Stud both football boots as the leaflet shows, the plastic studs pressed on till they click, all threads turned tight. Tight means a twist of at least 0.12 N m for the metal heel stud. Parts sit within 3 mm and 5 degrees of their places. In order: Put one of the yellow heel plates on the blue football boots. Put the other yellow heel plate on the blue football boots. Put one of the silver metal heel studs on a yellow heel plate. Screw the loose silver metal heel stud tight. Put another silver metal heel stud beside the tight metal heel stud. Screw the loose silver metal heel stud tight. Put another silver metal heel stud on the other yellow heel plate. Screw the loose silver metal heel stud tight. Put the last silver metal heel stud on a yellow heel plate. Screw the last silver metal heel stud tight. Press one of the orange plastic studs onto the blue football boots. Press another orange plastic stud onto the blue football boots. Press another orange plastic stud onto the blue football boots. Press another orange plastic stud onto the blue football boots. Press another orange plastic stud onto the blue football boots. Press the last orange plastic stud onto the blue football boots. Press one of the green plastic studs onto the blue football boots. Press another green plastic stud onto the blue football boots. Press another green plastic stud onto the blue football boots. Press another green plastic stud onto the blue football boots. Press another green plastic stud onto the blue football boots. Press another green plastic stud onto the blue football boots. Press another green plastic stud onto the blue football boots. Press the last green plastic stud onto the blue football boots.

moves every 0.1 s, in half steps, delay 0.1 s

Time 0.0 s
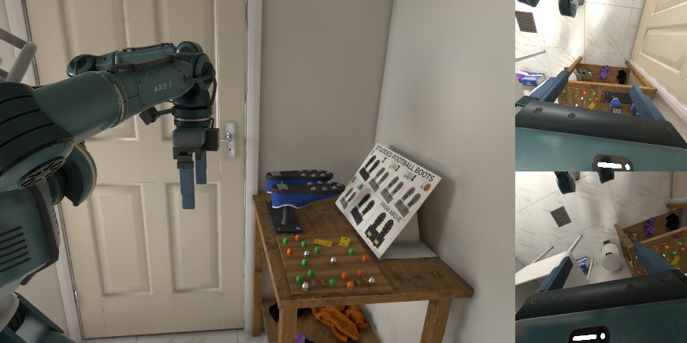C519 R473561397500600500500500600110e444520329 L454554493500600500500500600110e381514497

hold
R500496500 L500496500
R500486500e500486500 L500486500e500486500
R500472500e500470500 L500472500e500472500
R500460500e500462500 L500462500e500462500
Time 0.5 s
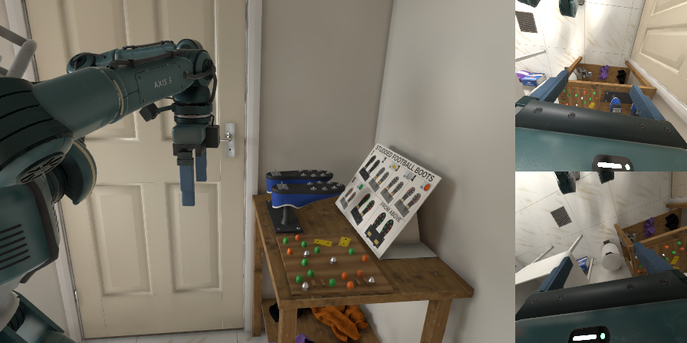C519 R473558397500600500500500600110e444518329 L454552493500600500500500600110e381512497

R500452500e499458502 L500452500e501458498
R500450500e498456503 L500448500e502456497
R500456500e499458502 L500456500e501458498
R500460500e500460500 L500462500e500460500
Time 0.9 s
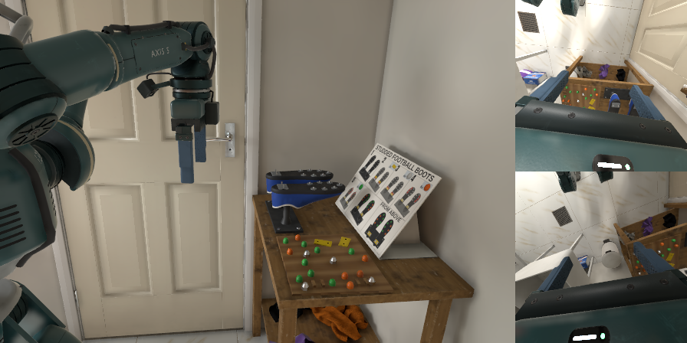C519 R473548397500600500500500600110e443509330 L454541493500600500499500600110e381503497

R500462500e500460500 L500462500e500460500
R500464500e501462498 L500464500e499462502
R500460500e501462498 L500460500e500460500
R500460500e500460500 L500460500e500460500
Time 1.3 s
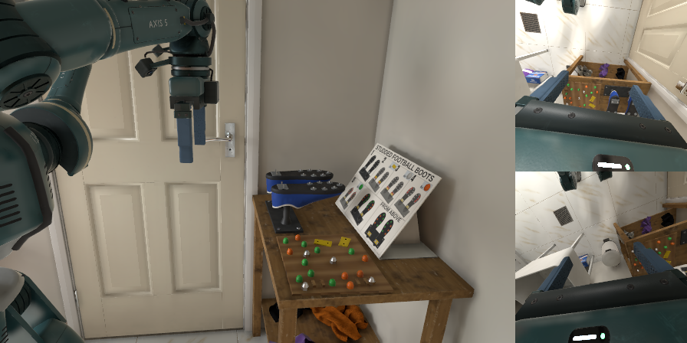C519 R473539397500600500500500600110e443500330 L454533493500600500500500600110e381494497

R500462500e500460500 L500460500e500460500
R500460500e500460500 L500460500e500460500
R500460500e500460500 L500462500e500460500
R500466500e501462498 L500466500e499462502
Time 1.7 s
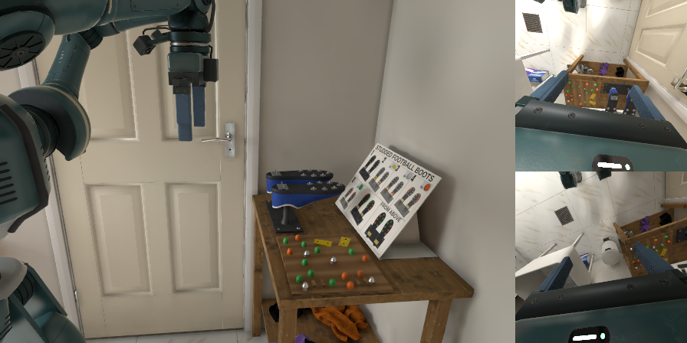C519 R473531397500600500500500600110e443491330 L454525493500600500500500600110e381485497

R500474500e502464497 L500474500e498464503
Re502478497 L500486500e498480503
R500498500
hold
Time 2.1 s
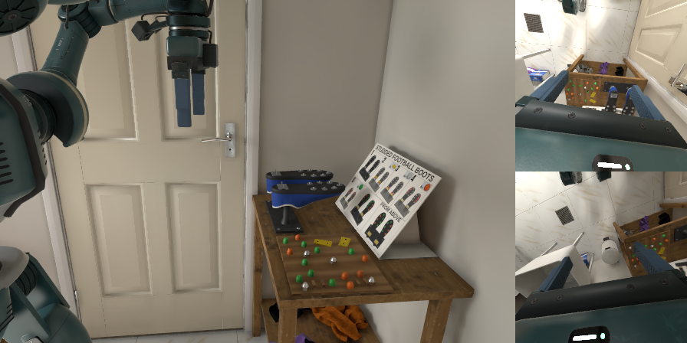C519 R473526397500600500500500600110e444484329 L454519493500600500500500600110e381478497

hold
hold
L500500500
B502502499
B506506496
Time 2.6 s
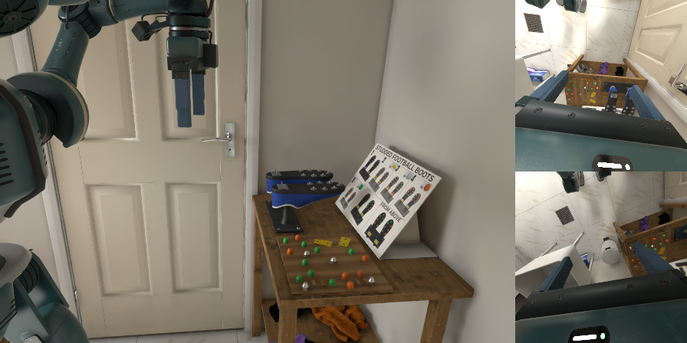C519 R473526397500600500500500600110e444484329 L454519493500600500500500600110e381479497

B511511492
B517516488
B522521484
B527525481
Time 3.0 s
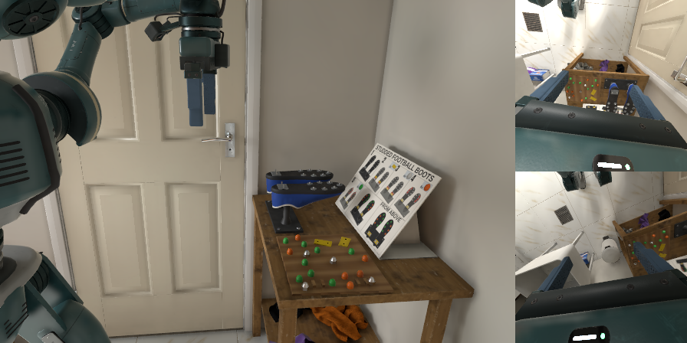C519 R478526399500600501503499600110e447484332 L461519495500600500502500600110e388479502

B530529479
B533531477
B535533475
B537534474
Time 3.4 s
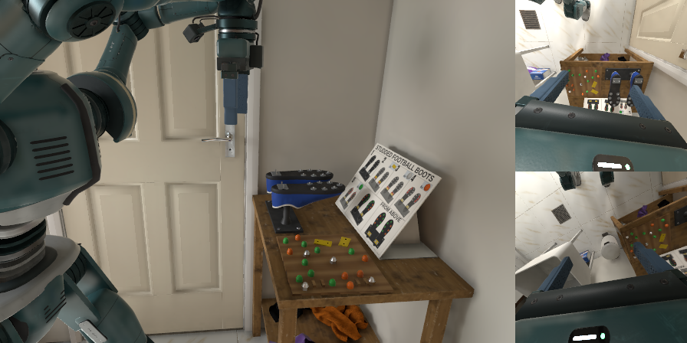C519 R494526405500600500510500600110e457484339 L484519502500600500509500600110e408479512

B537535474
B537535474
B536534475
B533531477
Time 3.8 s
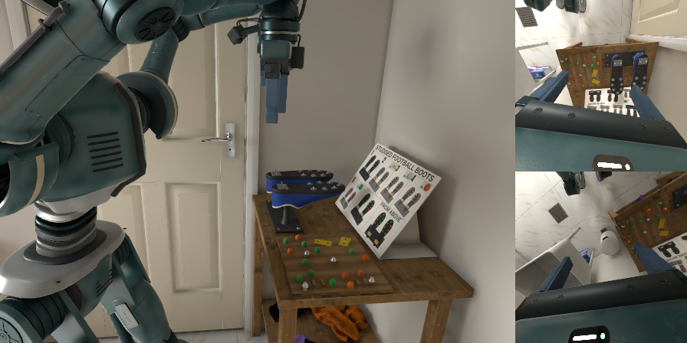C519 R512526411500600500518500598110e470484348 L510519508500600500517500599110e436479524

B530529479
B527526480
B523522483
B519517487
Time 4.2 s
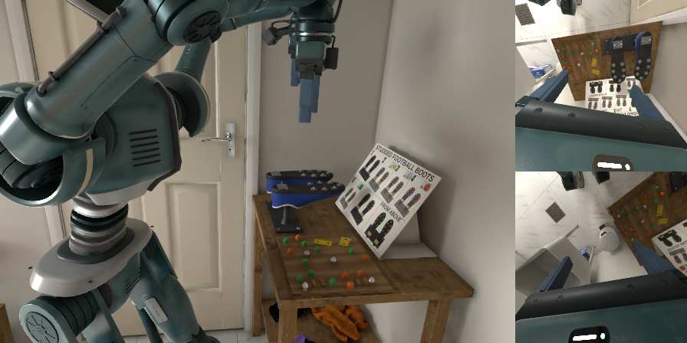C519 R526526413500600500524500597110e481484354 L529519511500600500523500597110e459479532

B514513491
B508508494
hold
hold
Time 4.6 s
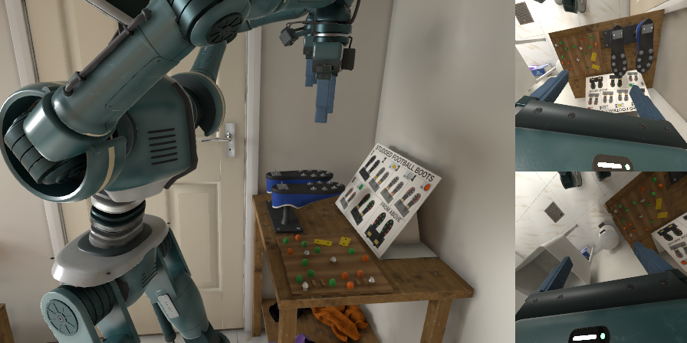C519 R533526414500600500527500596110e486484357 L540519512500600500526500597110e470479535

hold
hold
hold
hold
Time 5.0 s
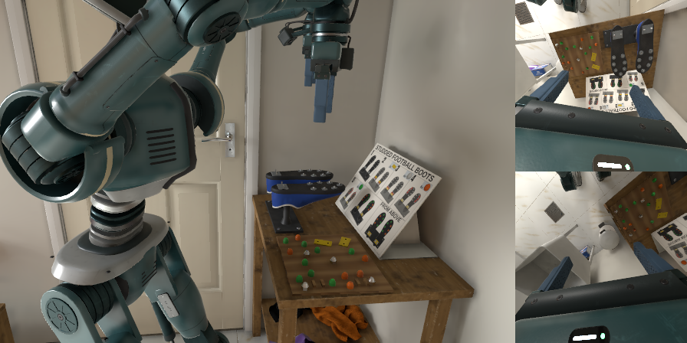C519 R533526414500600500527500596110e486484356 L540519511500600500526500597110e470479535

L501502504
L502506513498496499500
L505512526494492498500
L508520538493490496500
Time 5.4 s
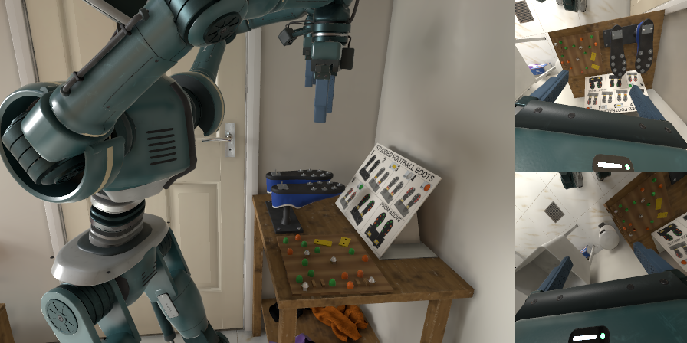C519 R533526414500600500527500596110e486484356 L540520513500600499524501597110e470479536

L509530548493486496500
L510540557490484497500e489536530
L513552562488482497500e490544535
L512564566488482497500
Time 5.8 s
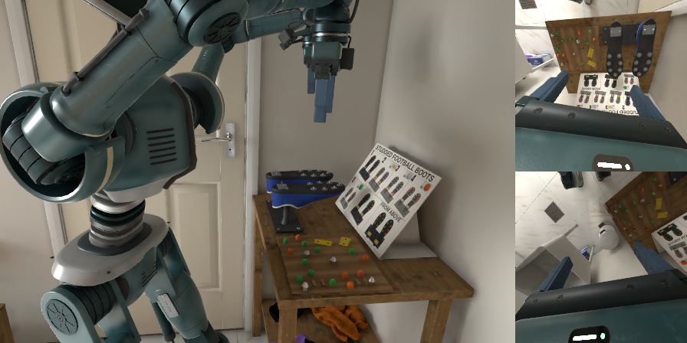C519 R533526414500600500527499596110e486484356 L542528525503600492513507599110e468486542

L512580564486482498500
L515594556485484500500e502570536
L518606545487486502500e511576533
L521618533488488505500e519582528
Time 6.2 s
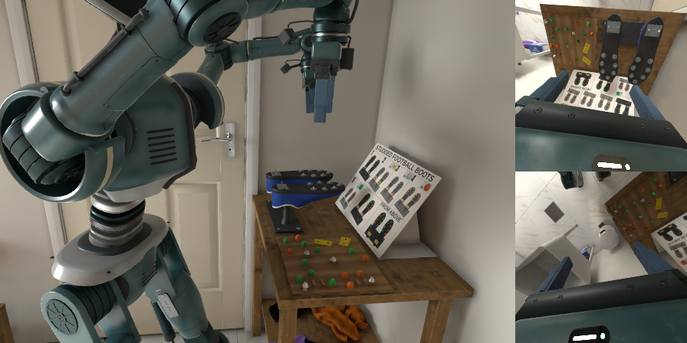C519 R533526414500600500527500596110e486484356 L545547538506598482501518598110e467500551

L522626517490492505500e525582522
L525630499492496506500e533582514
L529630479496500507500e542582506
L532626463498504506500e548576500
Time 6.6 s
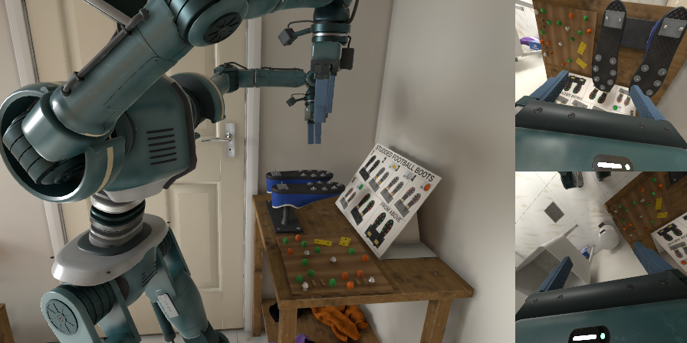C519 R533526414500600500527500596110e486484356 L550575540502597474495526597110e472518556

L534620449501510504500
L534610441503514503500
L532600434505518504500e561556476
L535584431508520500500e565538471
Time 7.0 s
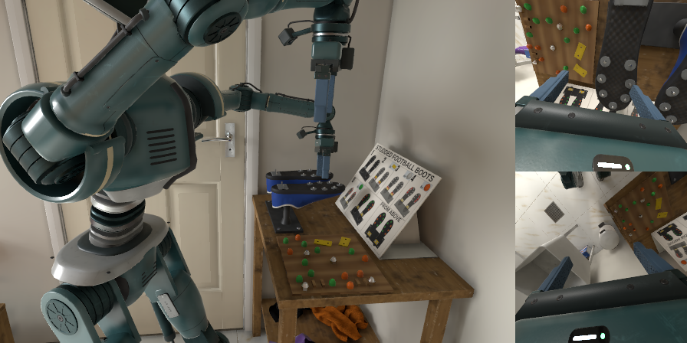C519 R533526414500600500527500596110e486484356 L557598530497597475501525597110e484534554

L537568432511520497500e564524467
L547580412506528493500e568530460
R518508503 L509510505497500503500 B500500500
hold
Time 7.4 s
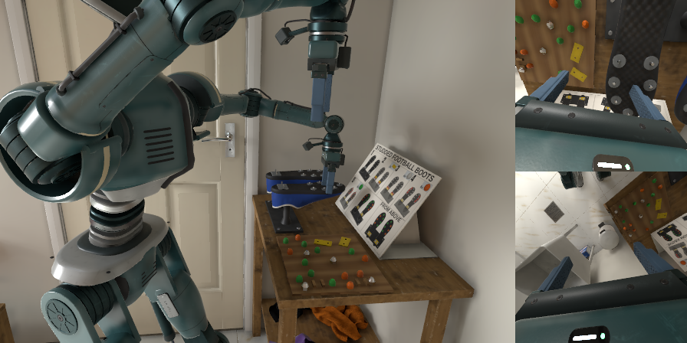C519 R532526414501600501527499596110e486484357 L560606522493599489506512599109e493539549

L499504512492502500500
hold
hold
L498484506
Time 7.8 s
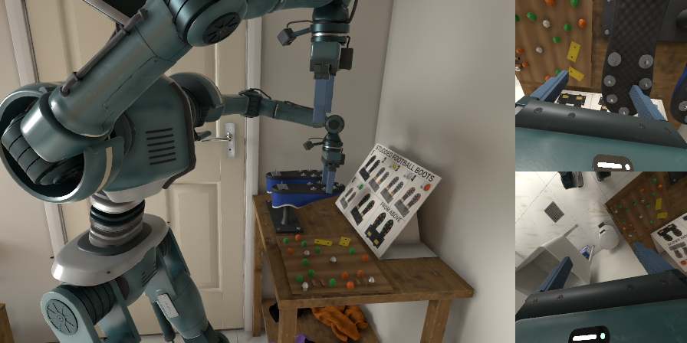C519 R532526414500600500526499596110e486484357 L560606524493599489505512599109e493539550

L501462504498502499460
L512442481499506498460
L524440455503512497462
L536472434505516497500
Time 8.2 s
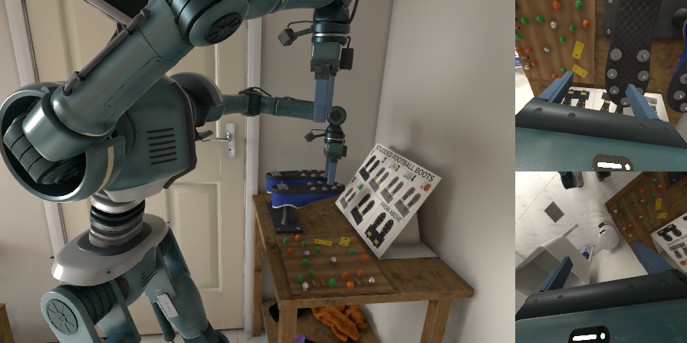C519 R533526415500600500526500596110e487484357 L561599524493599488507512599095e493538550

L544512423504518495500
L540548428504520493500
L532572441506522493500
L523588459506520495500e532526468
